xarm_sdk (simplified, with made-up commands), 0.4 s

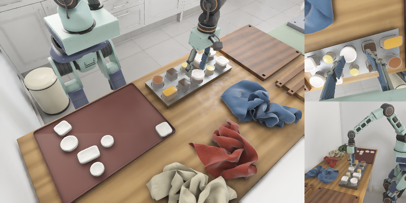R 495 282 105, 0 -1 -100, -3 -100 1, 68. Base. Camera 868 -256 669, -48 40 -78, 62 79 2
arm.set_servo_cartesian([495.2, 281.7, 104.6, 179.6, 0.0, -1.5])
arm.set_gripper_position(418)
base.move(0.0, 0.0, 0.0)

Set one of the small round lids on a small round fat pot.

arm.set_servo_cartesian([498.8, 184.3, 110.7, 179.9, 0.3, -9.5])
